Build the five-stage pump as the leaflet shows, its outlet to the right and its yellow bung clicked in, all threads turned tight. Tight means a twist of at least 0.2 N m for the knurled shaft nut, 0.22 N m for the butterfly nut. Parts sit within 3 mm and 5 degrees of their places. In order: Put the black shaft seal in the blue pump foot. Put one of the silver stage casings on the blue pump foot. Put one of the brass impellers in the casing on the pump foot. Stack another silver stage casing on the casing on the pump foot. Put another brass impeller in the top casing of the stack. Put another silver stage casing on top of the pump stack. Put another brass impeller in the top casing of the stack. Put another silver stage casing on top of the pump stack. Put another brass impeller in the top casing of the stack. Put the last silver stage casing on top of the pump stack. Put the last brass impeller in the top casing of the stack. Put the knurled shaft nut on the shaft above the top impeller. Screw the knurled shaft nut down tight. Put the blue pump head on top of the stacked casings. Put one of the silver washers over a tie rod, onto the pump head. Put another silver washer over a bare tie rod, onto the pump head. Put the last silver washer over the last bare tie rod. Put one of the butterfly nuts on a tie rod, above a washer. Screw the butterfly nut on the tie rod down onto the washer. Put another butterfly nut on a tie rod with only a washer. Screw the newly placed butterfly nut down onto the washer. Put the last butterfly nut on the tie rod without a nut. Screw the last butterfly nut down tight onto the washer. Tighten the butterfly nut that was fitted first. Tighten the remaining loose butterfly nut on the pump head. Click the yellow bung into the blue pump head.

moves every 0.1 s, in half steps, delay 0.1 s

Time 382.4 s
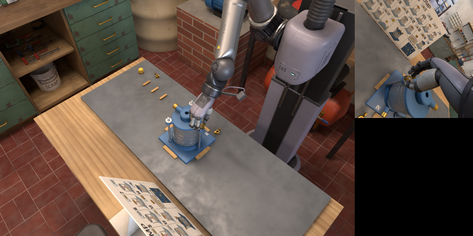C551 R515681384501600501420502440017t512525605i520554605m505555606r492533555e549593458

R500496502500654504500t500500499e568530394
R504500502500652504500t499500500m500497499e524548406
R508500500500652502500e490564416
R508498500500646502500e464574428
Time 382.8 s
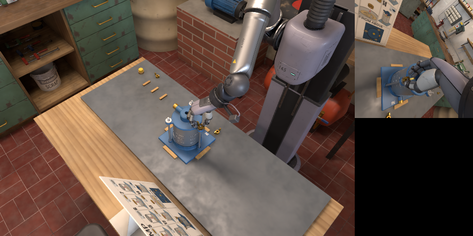C551 R514680384500600500402500520016t512525604i520554605m505554605r492533555e563596441

R508484500502610500500t501501500e464558454
R506470500502560500500e476528482
R506468502502486500500e494484520
R504478504500424500500e502454554
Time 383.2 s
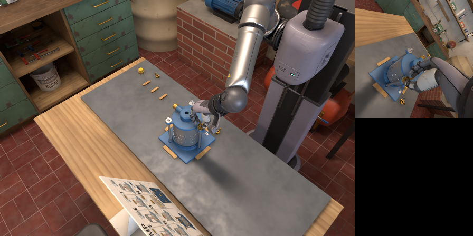C551 R514678384500600500427500569016t513525605i520554605m505554605r492533555e558605433

R504488504500378500500e498438582
R502496502500358500500m500501500e484442598
R504498500500350500500m500502501
R506498500500348498500
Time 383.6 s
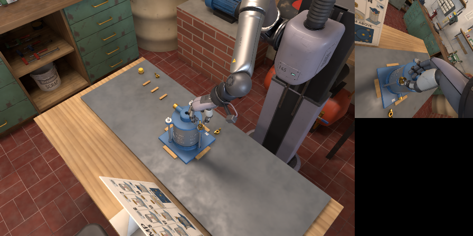C551 R514676384500600501401500515015t513525605i520554605m505552605r492533555e557597443

R506498500500346498500e420492620
R506498500500348498500
R504500500498354500500
R504500500498362500500
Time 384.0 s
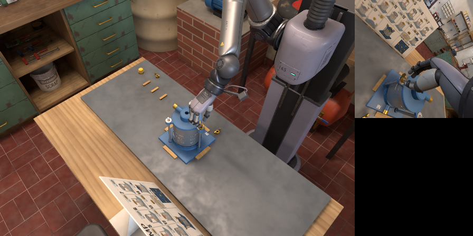C551 R515676384501600502423502437015t513525604i520554605m505553605r492533555e547594461

R500500498498370500500
R498498500498374500500
R496498500498372500500
R496498502498368498500
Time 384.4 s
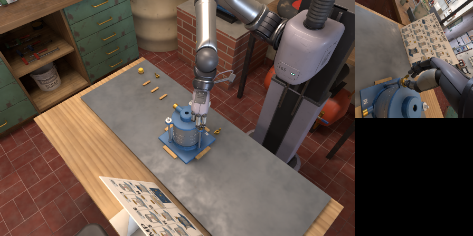C551 R516677384500600502483502401015t513525604i520554605m505553605r492533555e527609476

R498498502498360498500
R500498500498354498500
R502498500498356496500e484572414
R504498498496392496500
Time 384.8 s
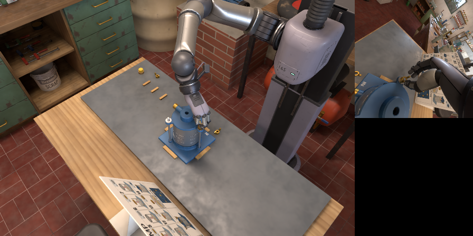C551 R514676384499600502555502416015t513525604i520554605m505553605r492533555e517627475

hold
hold
hold
hold
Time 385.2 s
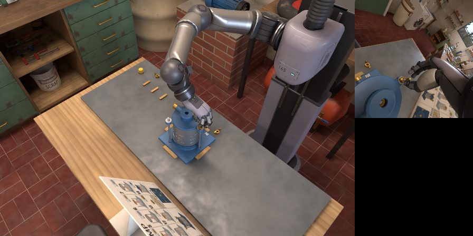C551 R515676384501600500581500441015t513525604i520554605m505553605r492533555e516633466

hold
R502516500
R502530500500506502500
R502530500502546502500
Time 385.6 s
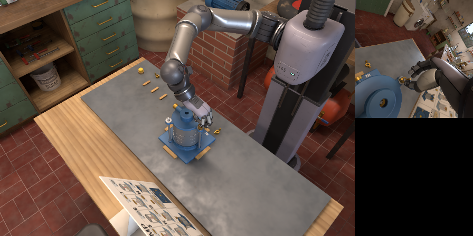C551 R515677384500600500581500442015t513525604i520554605m505553605r492533555e516633465

R502520500502590502500
R502508502500624502500e506454584
R502500502498638500500
R504498500496638500500m500498499
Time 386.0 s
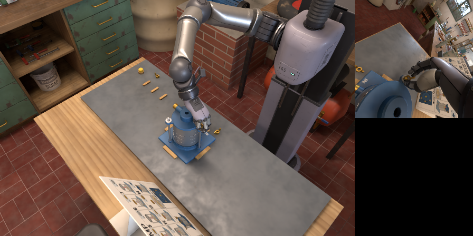C551 R515681384499600503547503412017t513525604i520554605m505556606r492533555e516630473

R506496498496632500500e570368504
R506498498496626500500m500497498
R504496502496622502500m500497498
R500496504498624502500m500497499
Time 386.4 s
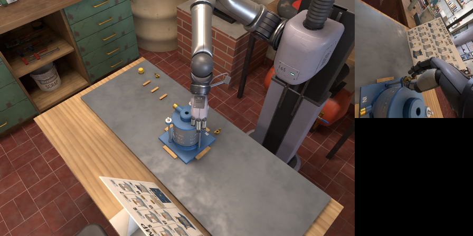C551 R515681384501600502470502405017t511524605i520554605m506554605r492533555e530606473

R498494504498632502500t502501500e680390373
R496494502498642504500m499498500
R496494502498650506500e642474374
R496494502500654506500m499497499
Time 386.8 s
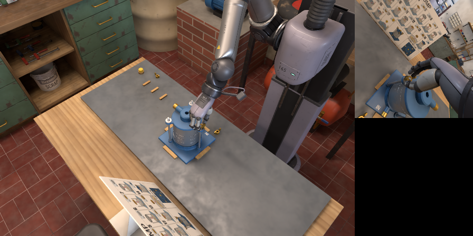C551 R515681384502600501420502440017t512525605i520554605m505555605r492533555e550593458

R500496502500654504500e566530396
R504498502500652502500m500497499e524548408
R506500500500650502500m500497499e488564418
R506498500500646502500e462574430
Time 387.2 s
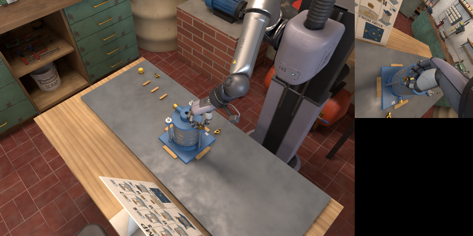C551 R514681384501600500402500520016t513525605i520554605m505554605r492533555e563596441

R506486500502610502500
R506470502502560502500
R506468502502486500500e496484520
R506476504500422500500e500452556
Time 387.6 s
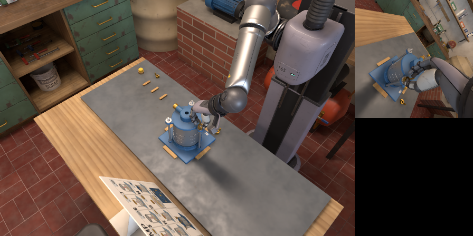C551 R514679384500600501427500569016t513525605i520554605m505554605r492533555e558605432

R504488504500378500500e492438582
R502496502500358500500m500501501e482440598
R504498500500350498500m500502501
R506498498500348498500
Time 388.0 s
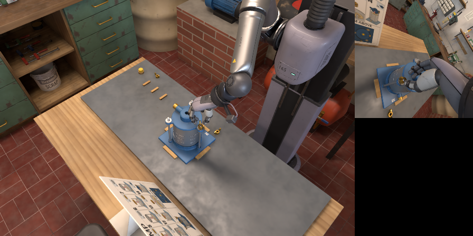C551 R514677384500600501401500514015t513525605i520554605m505552605r492533555e558597442

R506498500500348498500e422492620
R506498500500348500500m500501500
R504500500498354500500
R502500500498362500500
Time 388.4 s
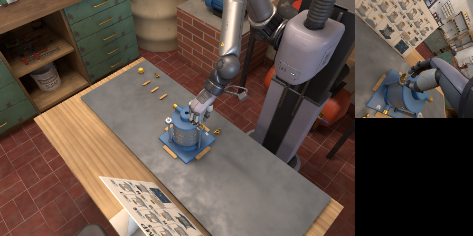C551 R515677384500600502429501429016t513525605i520554605m505554605r492533555e543596465

R500500500498370498500
R498498500498374500500
R496498500498372498500
R496498502498368498500
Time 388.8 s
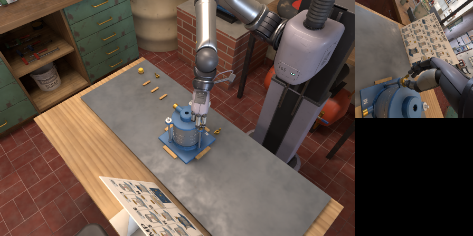C551 R516677384500600502483502401016t513525605i520554605m505554605r492533555e527609476

R498498502498360498500
R500498502498354498500
R502498500496356498500e482572414
R504498498496392496500
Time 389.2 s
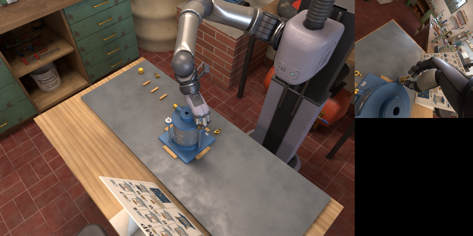C551 R514677384499600502563502422016t513525605i520554605m505554605r492533555e516629471

hold
hold
hold
hold
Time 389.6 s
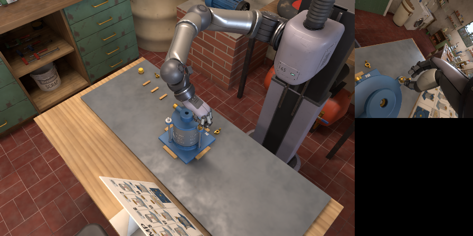C551 R515677384500600500581500442016t513525605i520554605m505554605r492533555e516633465

hold
R502516500
R502530500500506502500
R502530500500542502500
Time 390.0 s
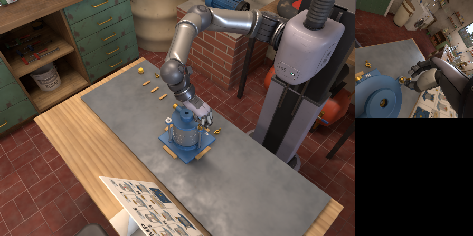C551 R515678384500600500581500442016t513525605i520554605m505554605r492533555e516633465

R502518500500582502500
R502506500500616502500
R502500502498630500500e518434572
R504498502498634500500m500497499
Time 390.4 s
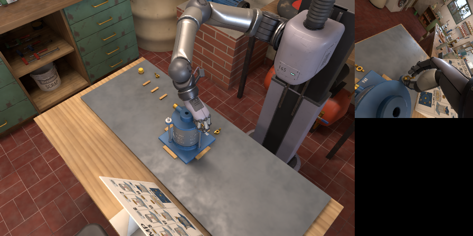C551 R515681384499600502542502409017t513525605i520554605m505556606r492533555e517628475

R504498500496630500500
R504498498496626500500m500496499
R504498500496624500500m500496499
R502496502498626500500m500496499
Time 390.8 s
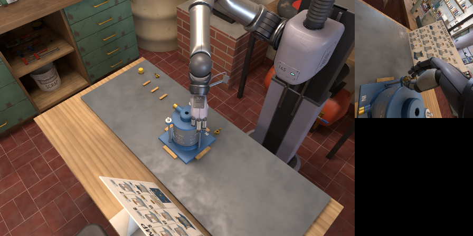C551 R515681384500600502483502402017t512524605i520554605m505554605r492533555e523614477

R500494504498632502500
R496494504498638504500
R494494504498640506500e652462376
R494494504498642506500
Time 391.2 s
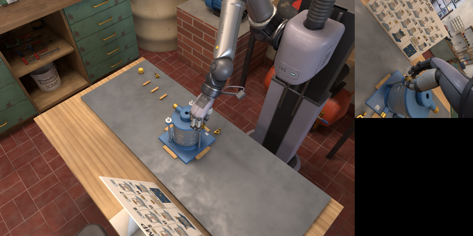C551 R516681384502600501423502436017t512525605i520554605m506554605r492533555e548594459

R498496502500642506500m499497499
R500496502500640504500e542538410
R504498500500638502500e500552422
R506498500500638502500e472562432
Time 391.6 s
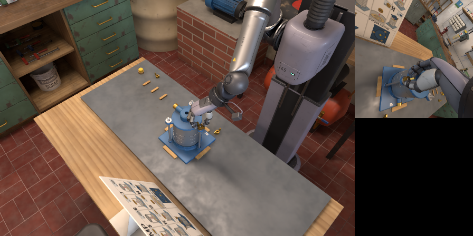C551 R514681384500600500400500508016t513525605i520554605m505553605r492533555e563595442

R506500502500638500500e458572436
R506490502502616502500
R506474502502576500500
R506468502
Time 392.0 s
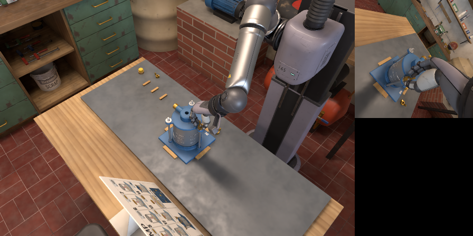C551 R514680384500600500429500570016t513525605i520554605m505554606r492533555e558605432

R506472502
hold
Rm500501500
hold
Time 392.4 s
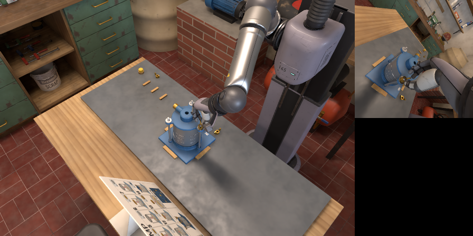C551 R515677384500600500437500577015t513525605i520554605m505551605r492533555e558606431

Rm500502501
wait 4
R502498502
hold
hold
hold
R500486498500484500500t500496500i500504500m500504500
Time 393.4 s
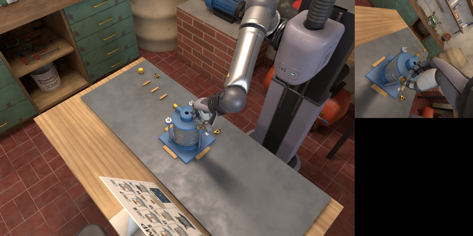C551 R515677384500600500436500577016t513525605i520554605m505554606r492533555e558606431

R496470496500468500500t500495500i500505500m500505500e502476524
R496452496500446500500e506460542
R498442500500430500500e506448558
R504442506500420500500e508442572
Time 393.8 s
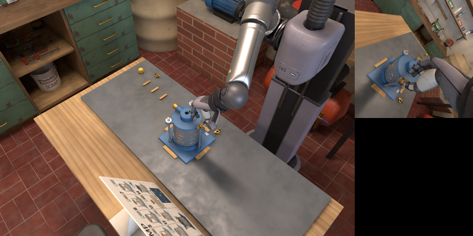C551 R514673384500600501426500568024t513521605i520558605m505558606r492533555e559603434

R508448512500414502500e506440584
R516460520500412500500e502444594
R524472528500412500500e496450602
R530488536500412500500e492458608
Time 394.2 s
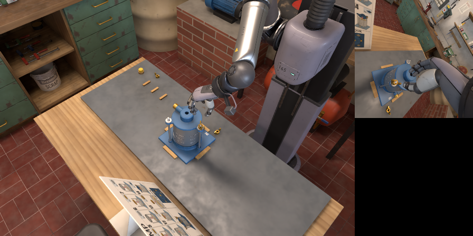C551 R515665385500600501404499529025t513520605i520559605m505558606r492533555e560594446

R534502542500412500500e486468610
R536518542500412500500e476480604
R534532538500412500500
R532546534500412498500
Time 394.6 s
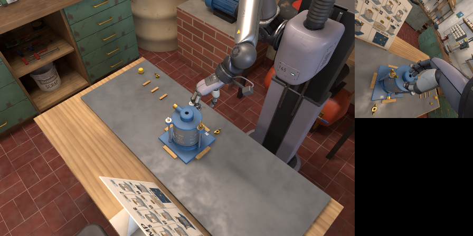C551 R519664391499600500402499481025t513520605i520559605m505558606r492533555e558588463

R528556530500410498500
R526564528500412498500e442524566
R526568526500412500500e434534558
R524574526500412500500e428542550
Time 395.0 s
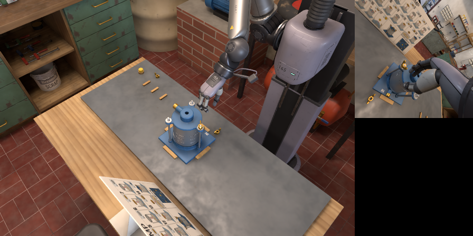C551 R523672396499600500422500437025t513520605i520559605m505558606r492533555e551589475

R524576524500412500500e426550542
R522580524500412498500
R522584522500412498500
R520586522500412500500
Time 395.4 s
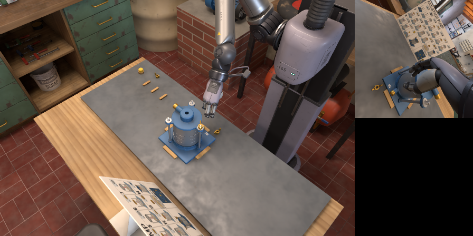C551 R527684400499600500460500408025t513520605i520559605m505558606r492533555e540596482

R520588518500412500500
R518588518498412500500
R516586518498414500500
R514574518498426500500
